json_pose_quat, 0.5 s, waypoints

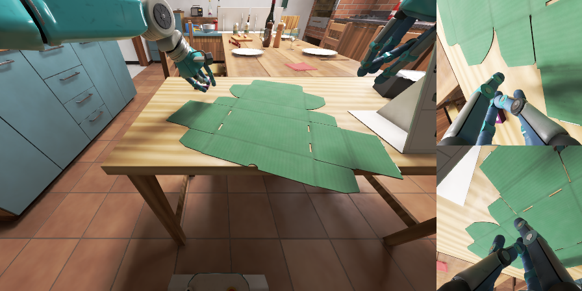R 461 -309 930, 19 2 -98, 25 97 7, 0, tips 0 19 114, 18 0 131, 0 24 131, -18 0 131. L 659 38 825, 37 -49 -79, -93 -22 -30, 0, tips 0 -17 114, 18 0 130, 0 -22 131, -18 0 130. Base. Head 0 43. Camera 160 0 1011, 73 0 -68, 0 -100 0
{"right": {"position": [0.461, -0.309, 0.930], "rotation": [0.093, 0.130, 0.987, 0.021], "gripper": 0.000, "thumb": [0.000, 0.019, 0.114], "index": [0.018, 0.000, 0.131], "middle": [0.000, 0.024, 0.131], "ring": [-0.018, 0.000, 0.131]}, "left": {"position": [0.659, 0.038, 0.825], "rotation": [0.064, 0.713, -0.621, 0.317], "gripper": 0.000, "thumb": [0.000, -0.017, 0.114], "index": [0.018, 0.000, 0.130], "middle": [0.000, -0.022, 0.131], "ring": [-0.018, 0.000, 0.130]}, "base": [0.000, 0.000, 0.000], "head": [0.001, 0.750]}

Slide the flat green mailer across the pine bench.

{"right": {"position": [0.507, -0.364, 0.833], "rotation": [0.160, 0.217, 0.963, 0.034], "thumb": [0.000, 0.021, 0.112], "middle": [0.000, 0.021, 0.130]}, "left": {"position": [0.659, 0.038, 0.826], "thumb": [0.000, -0.021, 0.111], "middle": [0.000, -0.017, 0.130]}, "head": [0.000, 0.749]}
